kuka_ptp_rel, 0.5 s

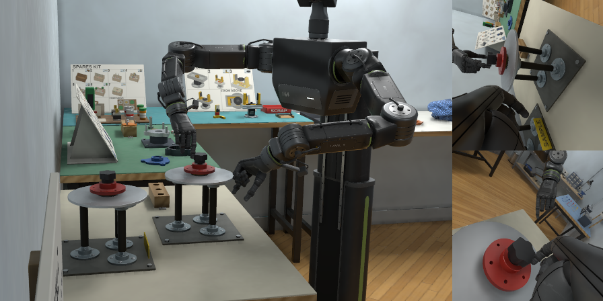R joints 92 36 -107 93 111 -41 -35, 526 -48 228, 0 1 -100, 19 98 1, 45, tips 12 2 104, 9 82 104, 5 37 62, -9 34 56, -18 32 50. L joints 44 59 -54 90 106 -50 -103, 560 254 180, 57 -10 -82, 18 98 0, 36, tips 12 -6 104, 13 -72 105, 5 -37 62, -8 -34 56, -18 -33 50. Torso joints 825. Base. Camera 1576 1510 649, -59 -78 -21, -80 60 2

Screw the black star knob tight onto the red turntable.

R: PTP_REL {A1 1.37, A2 -0.46, A3 -1.99, A4 5.88, A5 -5.43, A6 2.99, A7 8.39}
R: GRIP(38.0)
R: SET_index({index_x 2.1, index_y -2.2, index_z -0.3})
L: PTP_REL {A1 0.13, A2 -0.47, A3 0.03, A4 -0.97, A5 0.26, A6 -0.37, A7 -0.56}
L: GRIP(35.3)
SET_base({forward -0.1, left -0.4, turn_left -0.04})
